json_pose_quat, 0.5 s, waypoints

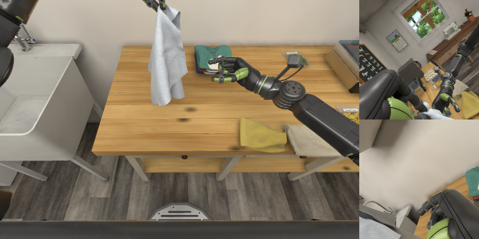R 524 -108 1073, -3 100 -5, 100 3 0, 40, tips 15 9 125, 15 84 125, 6 44 74, -10 40 66, -21 39 60. L 527 37 1256, -8 -47 -88, 14 87 -48, 0, tips 14 -33 124, 18 -46 124, 7 -45 63, -10 -43 56, -22 -42 51. Base. Head 0 56. Camera 107 -1 1426, 55 0 -83, 0 -100 0
{"right": {"position": [0.524, -0.108, 1.073], "rotation": [0.493, -0.505, -0.520, -0.481], "gripper": 0.040, "thumb": [0.015, 0.009, 0.125], "index": [0.015, 0.084, 0.125], "middle": [0.006, 0.044, 0.074], "ring": [-0.010, 0.040, 0.066], "little": [-0.021, 0.039, 0.060]}, "left": {"position": [0.527, 0.037, 1.256], "rotation": [0.021, -0.080, -0.966, 0.246], "gripper": 0.000, "thumb": [0.014, -0.033, 0.124], "index": [0.018, -0.046, 0.124], "middle": [0.007, -0.045, 0.063], "ring": [-0.010, -0.043, 0.056], "little": [-0.022, -0.042, 0.051]}, "base": [0.000, 0.000, 0.000], "head": [-0.001, 0.977]}

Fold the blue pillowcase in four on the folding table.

{"right": {"position": [0.533, -0.073, 1.078], "rotation": [0.492, -0.507, -0.513, -0.488], "thumb": [0.015, 0.009, 0.124], "index": [0.015, 0.085, 0.125]}, "left": {"position": [0.528, 0.037, 1.256], "thumb": [0.016, -0.051, 0.118], "index": [0.021, -0.031, 0.116], "middle": [0.007, -0.044, 0.063], "ring": [-0.010, -0.044, 0.056], "little": [-0.022, -0.041, 0.051]}, "head": [0.000, 0.977]}
